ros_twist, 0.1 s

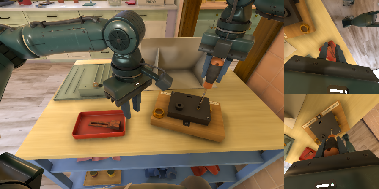R 504 -56 227, 0 0 -100, -24 -97 0, 33. L 337 140 172, 1 0 -100, -91 41 -1, 25. Base. Head 19 42. Camera 107 28 460, 70 25 -67, 33 -94 0

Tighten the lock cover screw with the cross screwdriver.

right_twist: {linear: {x: 0.000, y: 0.000, z: 0.000}, angular: {x: -0.01, y: 0.04, z: -2.06}}
right_gripper: {position: 0.000}
left_twist: {linear: {x: 0.000, y: 0.000, z: 0.000}, angular: {x: 0.00, y: 0.00, z: 0.00}}
left_gripper: {position: 0.025}
cmd_vel: {linear: {x: 0.000, y: 0.000}, angular: {z: 0.00}}
head: {pan: 0.00, tilt: 0.00}
